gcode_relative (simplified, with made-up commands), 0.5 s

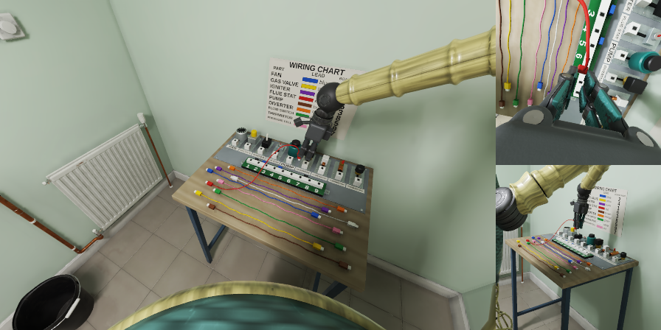R 715 -207 195, 3 12 -99, 90 -44 -2, 15. Base. Camera 132 2 684, 72 2 -69, 3 -100 0

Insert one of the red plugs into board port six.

G91 G1 X30.9 Y5.7 Z-57.8 A9.2 B-4.5 C-0.5 S7.8
